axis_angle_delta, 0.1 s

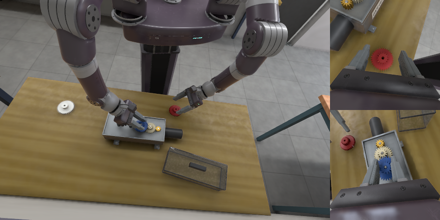R 384 -184 94, 25 64 -72, 93 -38 -1, 30. L 291 10 60, -1 -72 -70, -100 0 1, 72. Base. Camera 674 -219 737, -46 20 -86, 19 97 12

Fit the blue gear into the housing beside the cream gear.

right position: 0.0 0.0 -0.3; rotation: -0.72 -0.16 -0.67 0.1; gripper: 0.0
